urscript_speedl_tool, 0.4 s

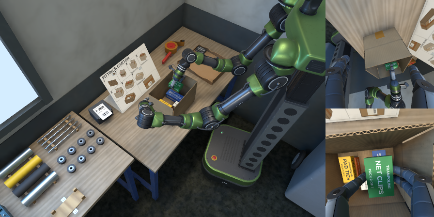R 95 1203 1050, -12 99 10, 61 -1 79, 50, tips 0 -33 145, 12 33 146, -12 33 147. L -39 1117 790, 36 78 52, -58 -25 77, 126, tips 0 75 146, 12 -74 147, -12 -74 146. Base. Camera 1368, 0 82 58, 100 -1 0

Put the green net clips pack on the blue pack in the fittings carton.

speedl(in_tool([-0.020, -0.002, 0.116, 0.01, 0.00, -0.01]), a=5) # right
rq_move(185) # right
set_thumb([0.000, 0.000, 0.000]) # right
set_index([0.000, 0.000, 0.000]) # right
set_middle([0.000, 0.000, 0.000]) # right
speedl(in_tool([0.000, 0.000, 0.000, 0.00, 0.00, 0.00]), a=5) # left
rq_move(0) # left
set_thumb([0.000, 0.000, 0.000]) # left
set_index([0.000, 0.000, 0.000]) # left
set_middle([0.000, 0.000, 0.000]) # left
set_base([0.000, 0.000, 0.000])
